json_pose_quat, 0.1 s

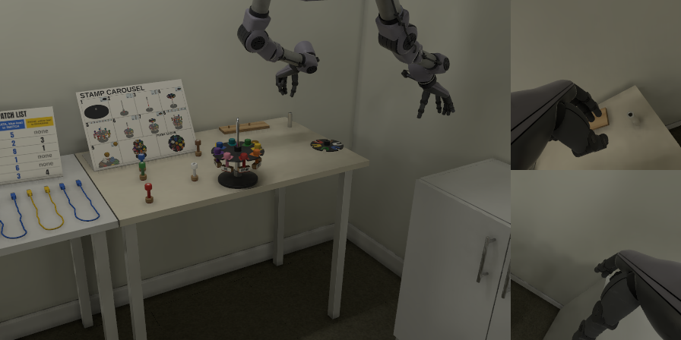R 604 17 991, 0 0 -100, 100 0 0, 96, tips 15 -12 123, 26 105 124, 5 106 125, -16 106 122, -40 102 103. L 300 544 979, 0 0 -100, 18 -98 0, 30, tips 15 -24 124, 23 -69 125, 5 -70 125, -11 -40 66, -27 -38 59. Base. Camera -928 -1337 1608, 45 79 -41, 87 -49 1
{"right": {"position": [0.604, 0.017, 0.991], "rotation": [0.000, -0.707, -0.707, 0.000], "gripper": 0.096, "thumb": [0.015, -0.012, 0.123], "index": [0.026, 0.105, 0.124], "middle": [0.005, 0.106, 0.125], "ring": [-0.016, 0.106, 0.122], "little": [-0.040, 0.102, 0.103]}, "left": {"position": [0.300, 0.544, 0.979], "rotation": [0.001, -0.996, -0.089, -0.001], "gripper": 0.030, "thumb": [0.015, -0.024, 0.124], "index": [0.023, -0.069, 0.125], "middle": [0.005, -0.070, 0.125], "ring": [-0.011, -0.040, 0.066], "little": [-0.027, -0.038, 0.059]}, "base": [0.000, 0.000, 0.000]}

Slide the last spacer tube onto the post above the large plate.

{"left": {"position": [0.299, 0.544, 0.978], "rotation": [0.000, -0.996, -0.089, -0.001], "middle": [0.005, -0.069, 0.125]}, "base": [0.026, 0.025, -0.002]}
